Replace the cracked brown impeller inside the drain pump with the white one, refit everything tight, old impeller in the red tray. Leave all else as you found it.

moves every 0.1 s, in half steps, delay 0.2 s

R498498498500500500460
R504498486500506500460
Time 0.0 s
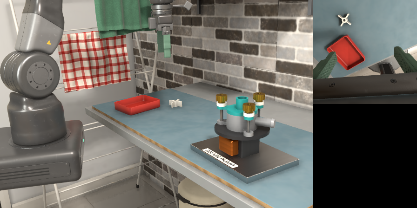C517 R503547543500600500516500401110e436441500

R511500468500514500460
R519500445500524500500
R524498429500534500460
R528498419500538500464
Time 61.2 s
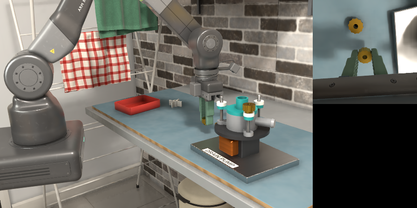C517 R531592491500600500531501405024e476457493

R498512500
hold
hold
hold
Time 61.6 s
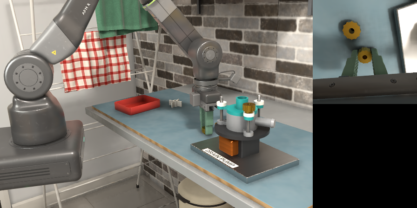C517 R531598491500600500526500403025e481461494

hold
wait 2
R498480500500508500500
R500460498500516500500
R500438494500526498500
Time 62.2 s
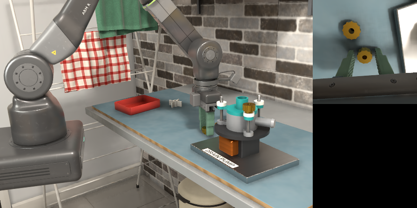C517 R531598491500600500525500403038e481461494

R502426488500532500500
R507422476500536500500
R513426464500536500500
R517428456500536500500
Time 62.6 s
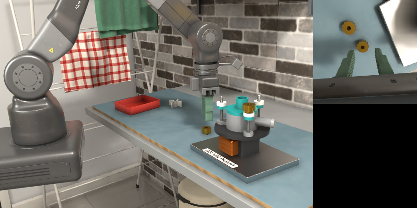C517 R531584489500600500505500400038e473455492

R517428456500536500500
R515430454500536500500
R515434454500536500500
R517442448500536500500
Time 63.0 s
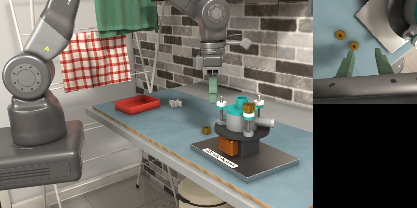C517 R535569480500600501478501402038e466450486

R518454441498536500500
R518468433498534500500
R518482427500534500500
R520492421500536500500
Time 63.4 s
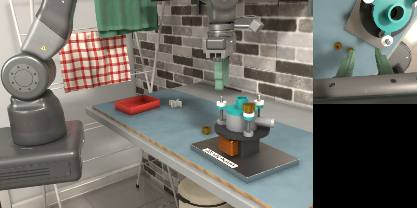C517 R539558468500600500453500412038e462448480

R520498417500536500500
R520500417500536500500
R518498419500534500500
R516498428498532500500
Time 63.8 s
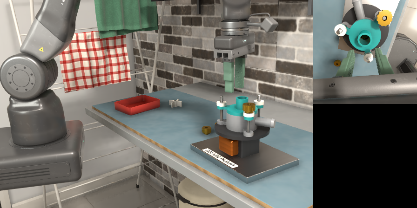C517 R544556451500600500432500427038e466450474

R514498442498526500500
R507504466500516500500
R502508486
R498504498498502498500
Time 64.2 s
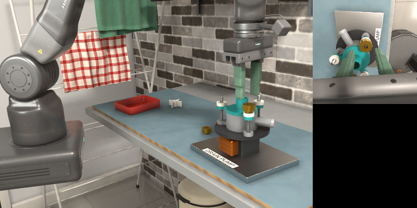C517 R547557437500600500418500443038e471453467

hold
R498498502
hold
hold
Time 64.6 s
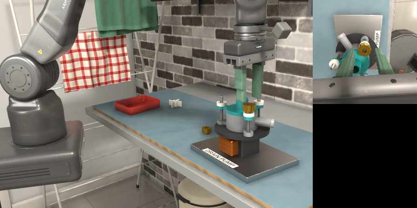C517 R547558436500600500417500445038e472454466

hold
R498512502
R498524502
R498530502
R498526502
R498516500
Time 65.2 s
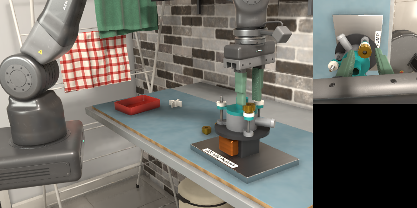C517 R547560436500600500417500445038e473454466

hold
hold
R496498502500500500462
hold
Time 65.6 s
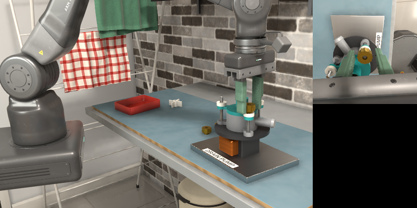C517 R547564436500600500417500444038e475456466

R498498502
hold
hold
hold
hold
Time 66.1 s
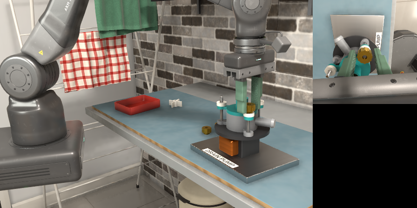C517 R547564436500600500417500444025e475456466

hold
R498498500500454500500
R498498500500408500500
R498498500500388500500
R498498500500388500500
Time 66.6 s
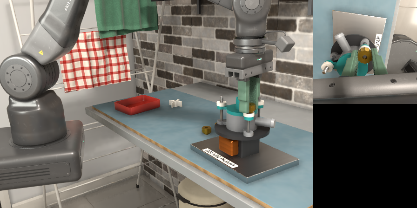C517 R547564436500600500431500427024e475456466

R498498500500388500500
R498498500500388500500
R498498500500386500500
R498498502500386500500
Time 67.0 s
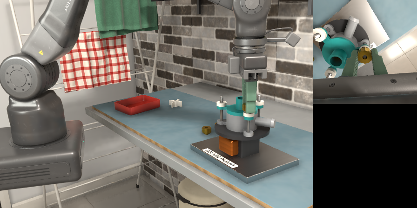C517 R547564436500600500507500400024e475456466

R498498502500388500500
R498498502500388500500
R498498502500386500500
R498498502500386500500
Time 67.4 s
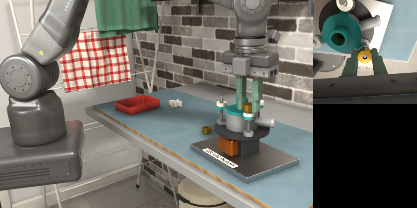C517 R547564436500600500578500437024e475456466

R498498502500388500500
R498498502500388500500
R498498502500386500500
R498498502500386500500
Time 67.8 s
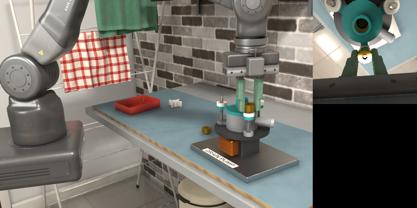C517 R547564436500600500599500515024e475456466

R498498502500388500500
R498498502500396500510
R498498500500432500509
hold
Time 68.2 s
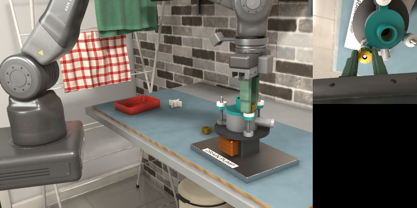C517 R547564436500600500556500583024e475456466

hold
R496498502500508498500
R496498502500546498500
R498498502500588500500
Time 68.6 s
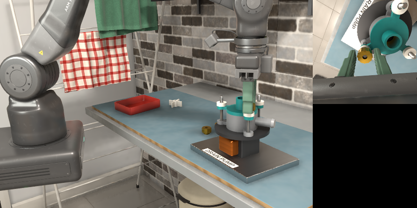C517 R547564436500600500538500592033e475456466

R498498500500610500500
R498500500500614500500
R498498500500614500500
R498498502500614500500
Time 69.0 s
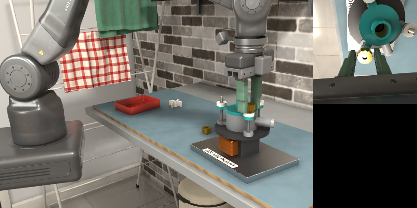C517 R547564436500600500586500552033e475456466

R498498502500614500500
R498498502500614500500
R498498500500614500500
R498498500500612500500
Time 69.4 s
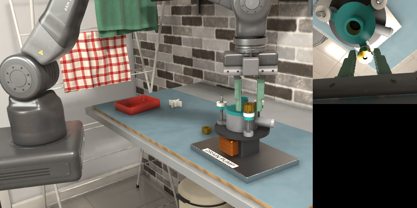C517 R547564436500600500596500471033e475455466

R498498500500612500500
R498498502500614500500
R498500502500614500500
R498500502500614500500
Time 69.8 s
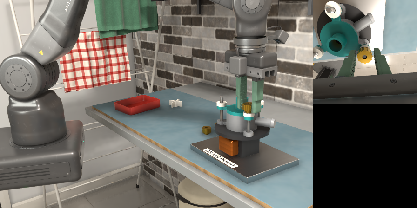C517 R547564436500600500543500410033e475456466

R498498500500614500500
R498498500500614500500
R498498500500614500500
R498498502500614498500
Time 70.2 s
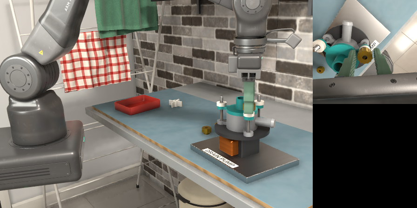C517 R547564436500600500461500408033e475456466

R498498502500614498500
R498498502500612500500
R498498500500612500500
R498498500500614500500
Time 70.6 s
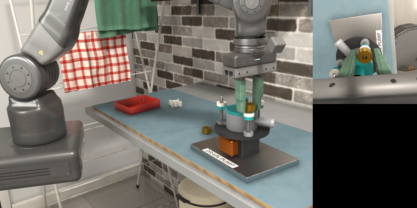C517 R547564436500600500406500467033e474455466

R498498500500614500500
R498498502500614500500
R498500502500614498500
R498498502500614498500
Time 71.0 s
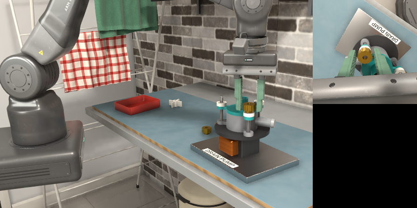C517 R547564436500600500412500548033e475456466

R498498500500614500500
R498498500500606500500
R498500500500566500500
R496498502500524500500
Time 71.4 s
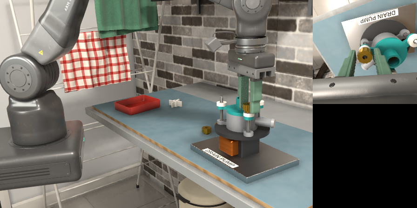C517 R547564436500600500476500597033e475456466

hold
R498498502500500500467
hold
hold
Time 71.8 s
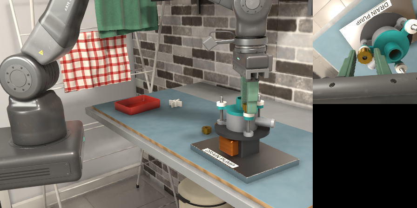C517 R547564436500600500496500600033e475456466

hold
hold
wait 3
R498498500500454500500
R498498500500406500500
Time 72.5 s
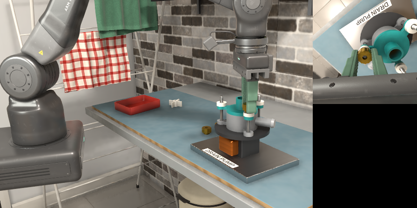C517 R547564436500600500496500600024e475456466

R498498500500388498500
R498498500500388498500
R498498502500386500500
R498498502500386500500
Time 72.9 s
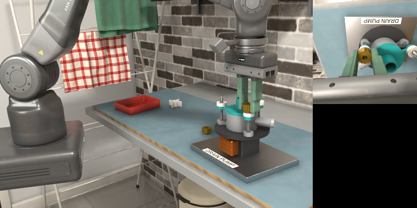C517 R547564436500600500437500578024e475456466

R498498502500386500500
R498498500500386500500
R498498500500386500500
R498498500500386500500
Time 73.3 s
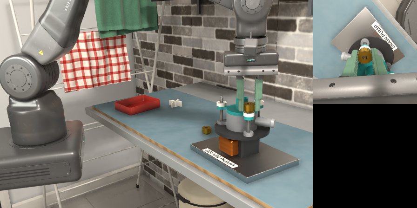C517 R547564436500600500400500505024e475456466

R498498502500386500500
R498498502500386500500
R498498502500386500500
R498498500500386500500
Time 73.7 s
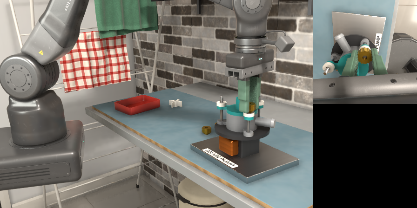C517 R547564436500600500429500429024e475456466

R498498500500388500500
R498498500500388500500
R498498500500386500500
R498498500500386500500
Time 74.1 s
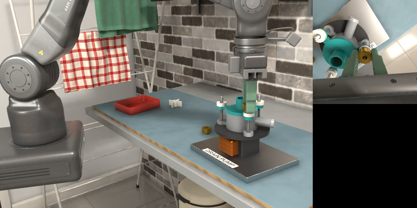C517 R547564436500600500504500400024e475456466

R498498500500386500500
R498498500500386500500
R498498500500386500500
R498498500500386500500
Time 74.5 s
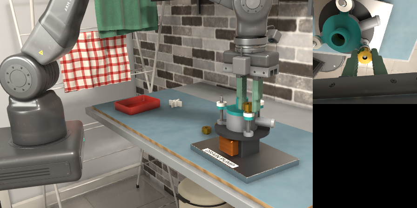C517 R547564436500600500577500437024e475456466

R498498500500386500500
R498498500500386500500
R498498500500386500500
R498498500500386500500
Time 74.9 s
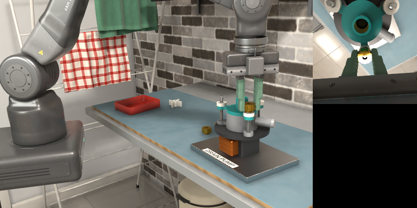C517 R547564436500600500599500515024e475456466

R498498500500386500500
R498498500500394500510
R498498500500434500509
R498498500500476500500
